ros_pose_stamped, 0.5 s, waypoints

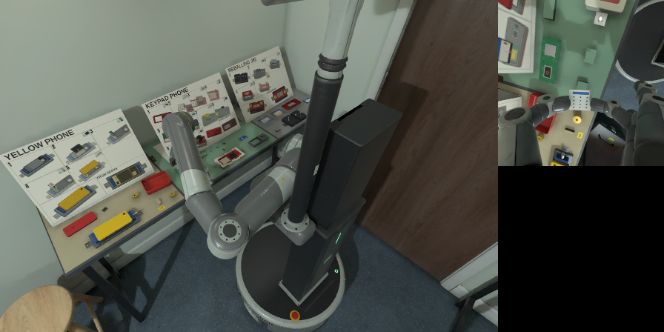R 404 285 70, 16 -3 -99, -96 -23 -14, 31, tips 0 -29 158, 30 101 174, 0 25 160, -30 101 174. Base. Camera -309 568 859, 53 -46 -72, -65 -76 0
pose: {position: {x: 0.4039, y: 0.2855, z: 0.0700}, orientation: {x: -0.780, y: 0.621, z: -0.071, w: 0.036}}
gripper: {position: 0.0311}
thumb: {thumb_x: 0.0000, thumb_y: -0.0293, thumb_z: 0.1579}
index: {index_x: 0.0303, index_y: 0.1009, index_z: 0.1740}
middle: {middle_x: 0.0000, middle_y: 0.0251, middle_z: 0.1596}
ring: {ring_x: -0.0303, ring_y: 0.1009, ring_z: 0.1739}
base: {forward: 0.0000, left: 0.0000, turn_left: 0.000}

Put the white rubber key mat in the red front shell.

pose: {position: {x: 0.4075, y: 0.2138, z: 0.0939}, orientation: {x: -0.753, y: 0.638, z: -0.058, w: 0.152}}
gripper: {position: 0.0162}
thumb: {thumb_x: 0.0000, thumb_y: -0.0262, thumb_z: 0.1568}
index: {index_x: 0.0303, index_y: 0.1001, index_z: 0.1735}
middle: {middle_x: 0.0000, middle_y: 0.0201, middle_z: 0.1586}
ring: {ring_x: -0.0303, ring_y: 0.1002, ring_z: 0.1735}
